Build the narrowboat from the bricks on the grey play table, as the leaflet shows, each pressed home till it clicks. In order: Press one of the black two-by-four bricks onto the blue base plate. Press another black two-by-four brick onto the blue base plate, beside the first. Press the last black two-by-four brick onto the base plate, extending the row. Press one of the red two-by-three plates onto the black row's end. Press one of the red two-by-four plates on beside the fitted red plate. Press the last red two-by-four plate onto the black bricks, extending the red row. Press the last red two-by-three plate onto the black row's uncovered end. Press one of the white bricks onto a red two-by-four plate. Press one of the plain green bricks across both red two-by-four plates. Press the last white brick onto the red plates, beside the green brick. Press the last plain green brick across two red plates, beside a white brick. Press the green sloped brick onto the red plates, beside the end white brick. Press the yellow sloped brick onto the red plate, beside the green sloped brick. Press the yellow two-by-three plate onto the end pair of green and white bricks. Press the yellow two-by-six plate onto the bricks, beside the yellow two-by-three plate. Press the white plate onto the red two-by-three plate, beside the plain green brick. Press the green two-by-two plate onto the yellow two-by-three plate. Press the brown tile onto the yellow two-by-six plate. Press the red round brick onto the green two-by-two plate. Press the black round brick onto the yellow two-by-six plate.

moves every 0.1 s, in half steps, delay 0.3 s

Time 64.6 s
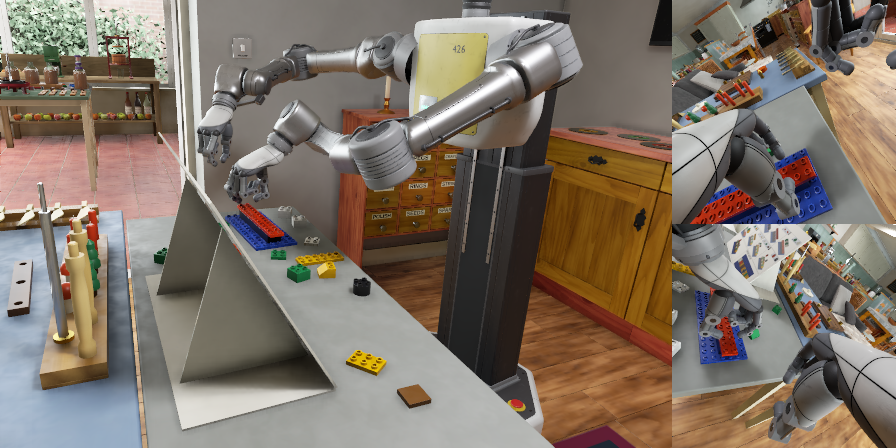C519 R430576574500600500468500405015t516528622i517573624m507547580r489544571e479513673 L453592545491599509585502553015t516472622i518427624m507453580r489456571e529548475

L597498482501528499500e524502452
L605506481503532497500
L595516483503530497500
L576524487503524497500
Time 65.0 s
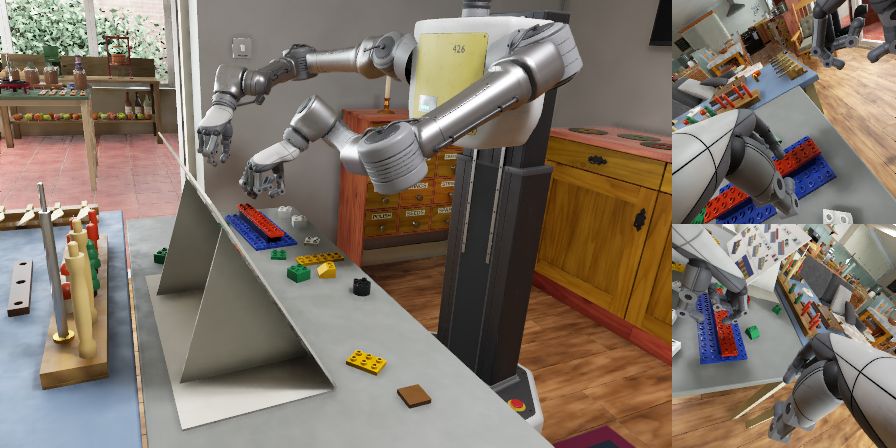C519 R430576574500600500468500405015t516528622i517573624m507547580r489544571e479513673 L466589543492599511591502542015t516472622i518427624m507453580r489456571e532547467

L548532492503514497500
L524530494501506499500
L511520497
hold
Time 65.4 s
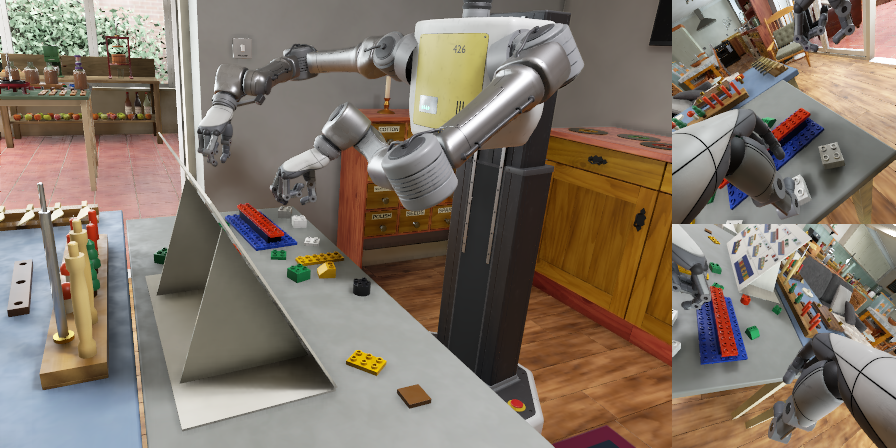C519 R430576574500600500468500405015t516528622i517573624m507547580r489544571e479513673 L483592540496599514597501524015t516472622i518427624m507453580r489456571e542550454

hold
L503502500
hold
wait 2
L501502499
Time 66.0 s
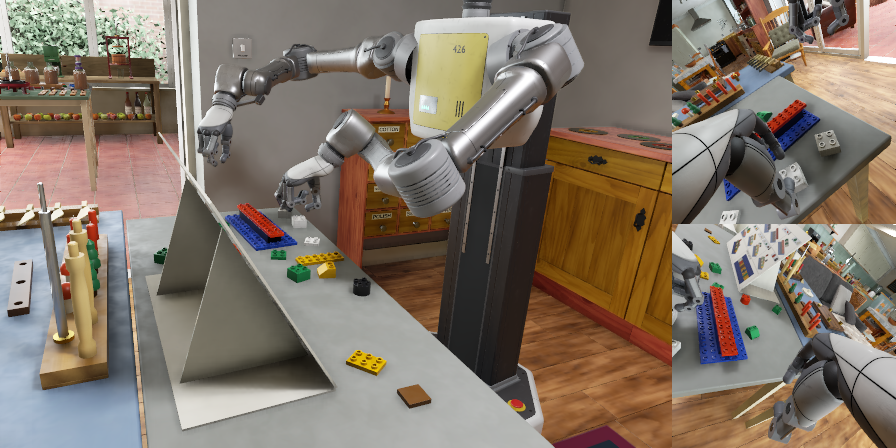C519 R430576574500600500468500405015t516528622i517573624m507547580r489544571e479513673 L485595540497599515597500522015t516472622i518427624m507453580r489456571e545552452

Le477490520
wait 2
L503500500500502500500
L503508500
L504522498
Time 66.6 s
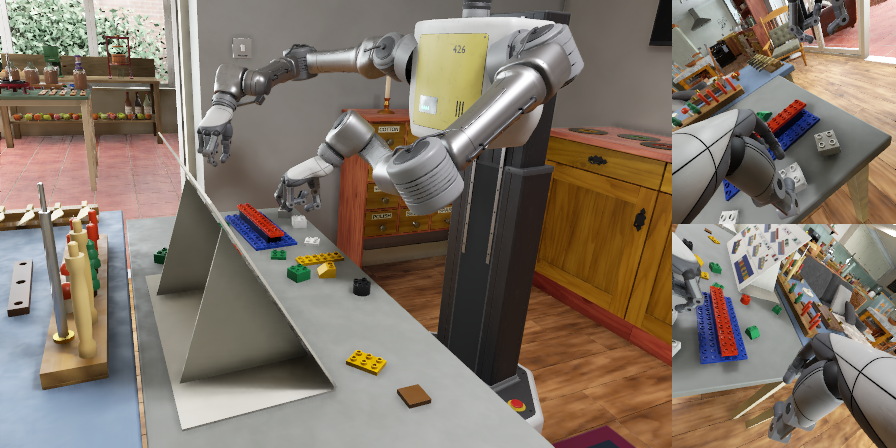C519 R430576574500600500468500405015t516528622i517573624m507547580r489544571e479513673 L485595540497599515597500523015t516472622i518427624m507453580r489456571e544551452

L504526498t501496500i501504500
L504516498t501495500i501505500
L504508498t501495500i501505500
Lt501495500i500505500
